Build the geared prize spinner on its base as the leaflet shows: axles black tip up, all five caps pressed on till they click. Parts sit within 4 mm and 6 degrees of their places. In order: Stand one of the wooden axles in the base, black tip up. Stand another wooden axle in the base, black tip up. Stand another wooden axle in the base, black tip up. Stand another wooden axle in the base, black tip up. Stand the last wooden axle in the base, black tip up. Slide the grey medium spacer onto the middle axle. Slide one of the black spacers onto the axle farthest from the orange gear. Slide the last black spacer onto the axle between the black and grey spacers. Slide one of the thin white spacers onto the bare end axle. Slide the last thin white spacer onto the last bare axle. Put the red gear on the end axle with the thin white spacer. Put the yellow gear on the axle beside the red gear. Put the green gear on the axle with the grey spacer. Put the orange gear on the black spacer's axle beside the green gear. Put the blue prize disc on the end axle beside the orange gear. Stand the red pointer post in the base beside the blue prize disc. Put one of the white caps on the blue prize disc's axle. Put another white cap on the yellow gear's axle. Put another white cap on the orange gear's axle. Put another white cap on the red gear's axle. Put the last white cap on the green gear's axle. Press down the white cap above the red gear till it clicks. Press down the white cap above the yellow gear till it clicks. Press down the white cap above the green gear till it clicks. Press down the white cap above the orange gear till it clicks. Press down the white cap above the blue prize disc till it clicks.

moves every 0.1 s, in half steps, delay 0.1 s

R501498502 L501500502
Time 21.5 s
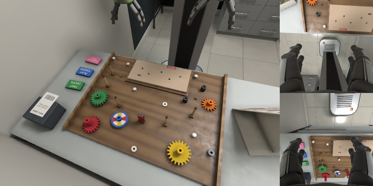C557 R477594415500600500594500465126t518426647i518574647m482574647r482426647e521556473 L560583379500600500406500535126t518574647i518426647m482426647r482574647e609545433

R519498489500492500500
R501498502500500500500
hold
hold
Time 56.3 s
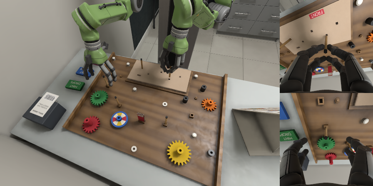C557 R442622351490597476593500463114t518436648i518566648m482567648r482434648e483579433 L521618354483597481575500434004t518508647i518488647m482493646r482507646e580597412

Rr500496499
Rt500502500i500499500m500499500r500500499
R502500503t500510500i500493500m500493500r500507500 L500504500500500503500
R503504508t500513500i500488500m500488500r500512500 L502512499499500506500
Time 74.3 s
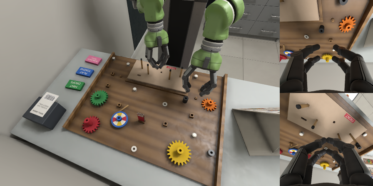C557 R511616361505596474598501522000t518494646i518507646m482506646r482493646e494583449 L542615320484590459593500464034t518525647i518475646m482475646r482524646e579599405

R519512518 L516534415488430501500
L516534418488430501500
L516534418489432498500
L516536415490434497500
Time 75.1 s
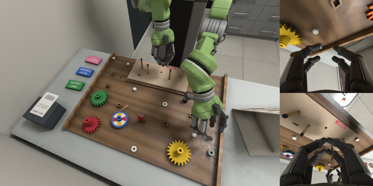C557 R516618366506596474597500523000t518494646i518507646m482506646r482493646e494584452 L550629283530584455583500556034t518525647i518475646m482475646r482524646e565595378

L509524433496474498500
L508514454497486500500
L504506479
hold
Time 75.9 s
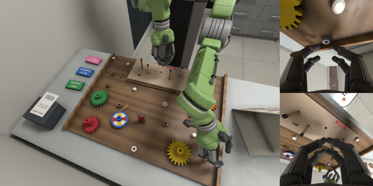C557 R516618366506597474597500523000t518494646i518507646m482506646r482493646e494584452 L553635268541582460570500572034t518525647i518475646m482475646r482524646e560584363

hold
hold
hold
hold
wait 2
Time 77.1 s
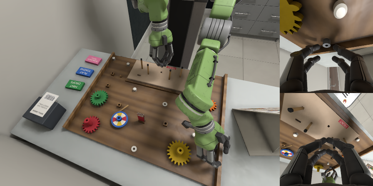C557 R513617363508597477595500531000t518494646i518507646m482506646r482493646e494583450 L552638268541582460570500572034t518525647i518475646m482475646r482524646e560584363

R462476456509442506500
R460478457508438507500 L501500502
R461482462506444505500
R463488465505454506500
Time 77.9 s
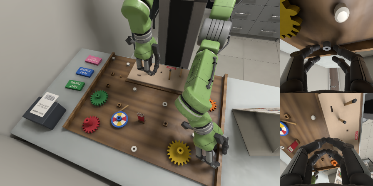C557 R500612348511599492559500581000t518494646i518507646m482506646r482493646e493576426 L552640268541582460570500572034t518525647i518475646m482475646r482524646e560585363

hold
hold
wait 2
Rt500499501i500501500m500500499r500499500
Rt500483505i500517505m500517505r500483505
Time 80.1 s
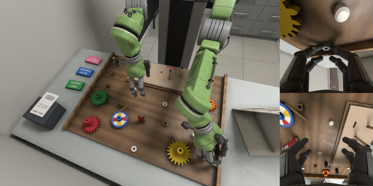C557 R489625339510599499516499599089t518445647i518549647m482551647r482449647e490581415 L552639268541582460570500572019t518517647i518482647m482484646r482515646e560585363

R462546473496432505500t500508499i500488489m500489492r500511492 Lt500494497i500509496m500506497r500494497
R458546471496434505500t500508500i500488485m500488487r500512487 Lt500490496i500513495m500510496r500489496
R457544470496442505500t500508496i500490489m500488487r500512487
R459540469496452505500t500509492i500490494m500489491r500511491 Lt500490497i500513496m500506498
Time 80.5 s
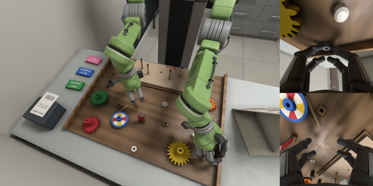C557 R481634333507600503469499595063t518454647i518533634m482535637r482464637e487584408 L552640268541582460570500572016t518516646i518484646m482491643r482508643e560585363

R465530474497466502500t500509489i500490498m500490496r500510496
R473520481497480502500t500512488i500488500m500491499r500509499 Lt500491497i500514495
R484510489t500510492i500495500m500493500r500511500
R493504498498498501500t500508495i500495500m500495500r500505500
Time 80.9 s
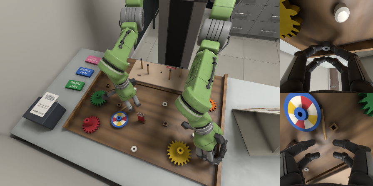C557 R474641327505600503449500586037t518468634i518521631m482523631r482476631e484585402 L552640268541582460570500572016t518515646i518483647m482493643r482506643e560585363

Rt500506499i500497500m500495500r500505500
Rt500505500
Rt500507500
R501498502t500506500
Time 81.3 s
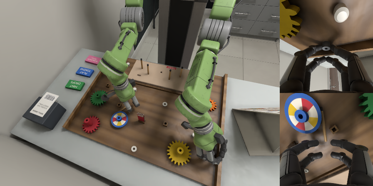C557 R473641327505600503449500586025t518476631i518517631m482518631r482482631e484585401 L552639268541582460570500572016t518515646i518483647m482493643r482506643e560585363

Rt500506500
Rt500501499i500497499m500497499r500503499
Rt500501500i500500499m500499500r500500499
Rt500501500i500501500
Ri500501500m500501500r500499500
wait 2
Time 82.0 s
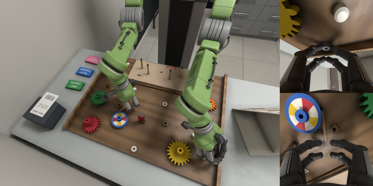C557 R473641327505600503449500586018t518483631i518517630m482517631r482483630e484585401 L552640268541582460570500572016t518515646i518483647m482493643r482506643e560585363

L500496503
hold
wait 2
R500506500500504500500
R502514499500508500500
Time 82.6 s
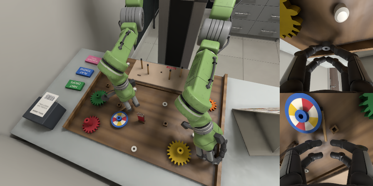C557 R473641327505600503450500586018t518483631i518517630m482517631r482483630e484585401 L552639268541582460570500572016t518515646i518483647m482493643r482506643e560585363

R502520499500508500500
R502522499
R501520502498502501500e500514497 Le498494497
R500514503e500514497
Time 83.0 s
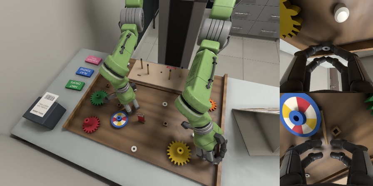C557 R474646326505600503453500588018t518483631i518517630m482517631r482483630e484585401 L552639268541582460570500572016t518515646i518483647m482493643r482506643e560585363

R501506502e500508497
R501500502e499500496
Re499498496
hold
Rt500503500i500498500m500497500r500502500
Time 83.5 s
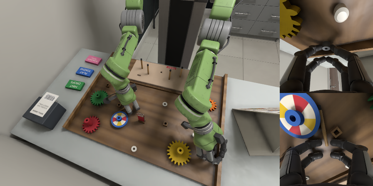C557 R474647326504600502454500589018t518483631i518517630m482517631r482483630e484588401 L552639268541582460570500572016t518515646i518483647m482493643r482506643e560585363

Rt500505500i500495500m500495500r500505500
Rt500505500m500495500
Rt500504500i500495500m500495500r500505500
Rt500503500i500495500m500495500r500505500
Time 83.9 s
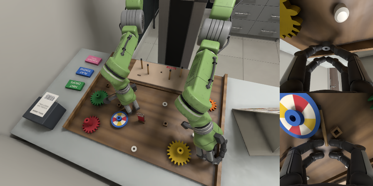C557 R474647326504600502454500589009t518488631i518513630m482513631r482487630e484588401 L552639268541582460570500572016t518515646i518483647m482493643r482506643e560585363

Rt500503500i500495500m500495500r500505500
Rt500504500i500495500m500495500r500505500
Rt500499499i500501500m500495500r500505500
R500502503t500500499i500498499m500499499r500501500
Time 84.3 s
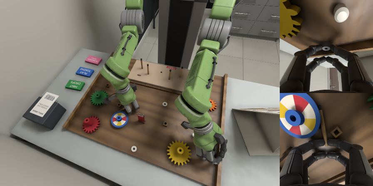C557 R474647326504600502454500589003t518491631i518510631m482507631r482493630e484588401 L552639268541582460570500572016t518515646i518483647m482493643r482506643e560585363

Rt500503497i500494496m500496497r500503497
Rm500496496r500504497
Rt500504498i500494497m500495497
Ri500493497m500495497r500505497
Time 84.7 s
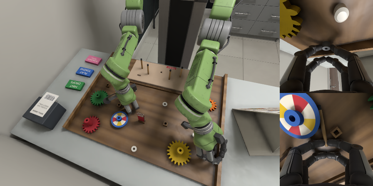C557 R474647326504600502454500589003t518490630i518509630m482506630r482494630e484588401 L552639268541582460570500572016t518515646i518483647m482493643r482506643e560585363

hold
R501500502
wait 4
R500502503
hold
hold
hold
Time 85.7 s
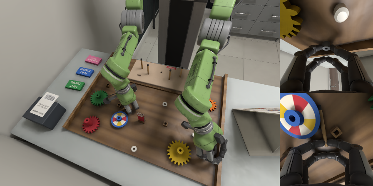C557 R474647326504600502454500589002t518490630i518509630m482506630r482494629e484588401 L552639268541582460570500572016t518515646i518483647m482493643r482506643e560585363

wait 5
R501500502
hold
hold
R501502504
hold
hold
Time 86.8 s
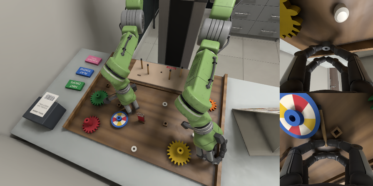C557 R474647326504600502454500589002t518490630i518508630m482506630r482494629e484588401 L552639268541582460570500572016t518515646i518483647m482493643r482506643e560585363

R500500503502500499500
R502498503
R510496510
R520496517
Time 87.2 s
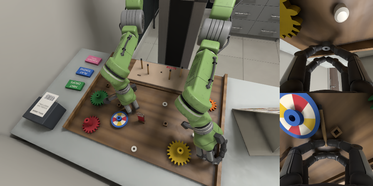C557 R474647326504600503454500589002t518490630i518509630m482506630r482494629e484587401 L552639268541582460570500572016t518515646i518483647m482493643r482506643e560585363

R531496524500502500500e513520518 Le498494497
R542498529500506500500
R549498528502510499500
R551498524502514499500
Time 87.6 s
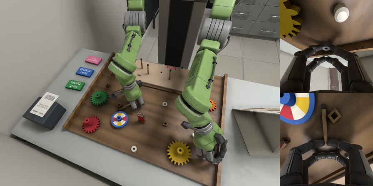C557 R481647331504600502456500590002t518490630i518508630m482506630r482494629e487591405 L552639268541582460570500572016t518515646i518483647m482493643r482506643e560584363

R543500517500516500500
R534500512500514500500
R522500506500510500500
R514500505
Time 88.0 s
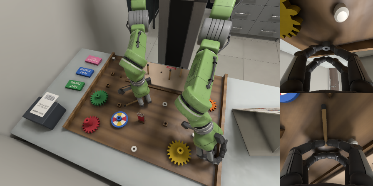C557 R489647334505600502465500594002t518490630i518508630m482506630r482494629e491593409 L552639268541582460570500572016t518515646i518483647m482493643r482506643e560584363

hold
hold
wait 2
Rt500502499i500495496m500496498r500503498
Rt500501500i500498499m500499500r500501500
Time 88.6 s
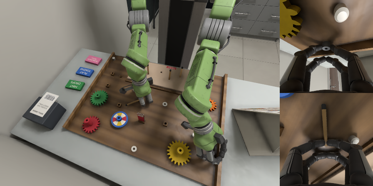C557 R490647334505600502466500594002t518490630i518508630m482506630r482494629e491593410 L552639268541582460570500572016t518515646i518483647m482493643r482506643e560584363

Rt500499500i500501500m500501500r500499500
Rt500499500r500499500
R500500503t500498500i500502500m500502500r500498500
Rt500497500i500503500m500503500r500498500
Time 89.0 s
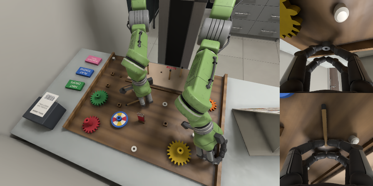C557 R490647334505600502466500594004t518489630i518509630m482507630r482492630e491593410 L552639268541582460570500572016t518515646i518483647m482493643r482506643e560584363

Rt500494500i500507500m500507500r500493500
Rt500494500i500507500m500508500r500492500
hold
Rr500496501
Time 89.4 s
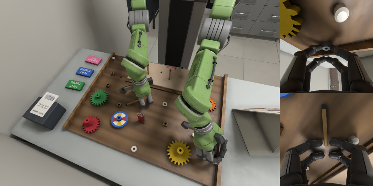C557 R490647334505600502466500594016t518483630i518516630m482514630r482486630e491593410 L552639268541582460570500572016t518515646i518483647m482493643r482506643e560584363

Rm500502501
hold
Rt500501500
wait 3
R500496503
R498488501
R494480499
